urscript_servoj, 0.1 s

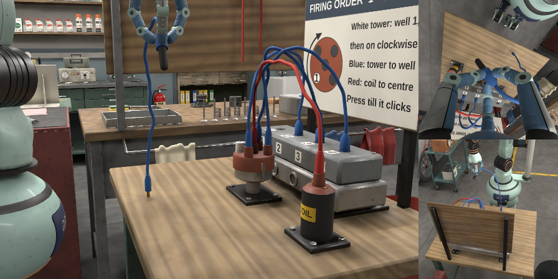R joints 33 -15 114 7 75 -116, 268 -148 356, 2 4 -100, 14 99 4, 16, tips 0 -14 144, 15 7 144, -15 7 144. Torso joints 290. Base. Camera 102 -856 326, 33 92 -21, 94 -34 -1
servoj([0.5744, -0.2569, 1.9926, 0.1142, 1.3062, -2.0263])
rq_move(227)
set_thumb([0.000, -0.014, 0.144])
set_index([0.015, 0.007, 0.144])
set_middle([-0.015, 0.007, 0.144])
set_torso([0.290])
set_base([0.000, 0.000, 0.0000])

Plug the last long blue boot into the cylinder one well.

servoj([0.5755, -0.2562, 1.9917, 0.1154, 1.3077, -2.0275])
rq_move(253)
set_thumb([0.000, -0.002, 0.138])
set_index([-0.010, -0.003, 0.128])
set_middle([0.010, -0.002, 0.129])
